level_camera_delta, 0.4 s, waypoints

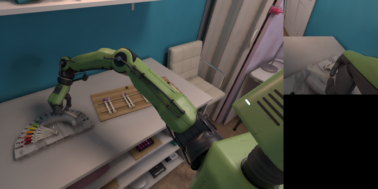R -337 568 535, -2 100 -2, -45 -2 -89, 0, tips 18 35 106, 19 56 108, 7 43 70, -10 40 63. Base. Camera 659, 3 64 77, 100 -4 0

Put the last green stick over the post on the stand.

R501500500500502500500t500501499i500499499m500500501r500500500 B565500500
